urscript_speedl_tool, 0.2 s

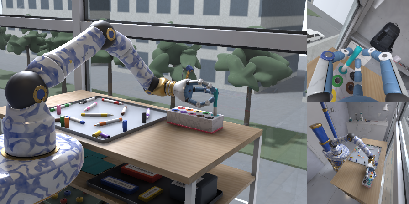R 223 309 1306, 88 1 -47, -47 -4 -88, 25, tips 0 -23 146, 16 10 145, -17 10 145. Base. Camera 1222, 1 25 97, 100 -2 0

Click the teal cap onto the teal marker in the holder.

speedl(in_tool([0.032, -0.001, -0.088, -0.01, -0.16, 0.24]), a=5)
rq_move(187)
set_thumb([0.000, 0.000, 0.000])
set_index([0.006, -0.002, 0.001])
set_middle([0.000, 0.001, 0.000])
set_base([0.000, 0.000, 0.00])
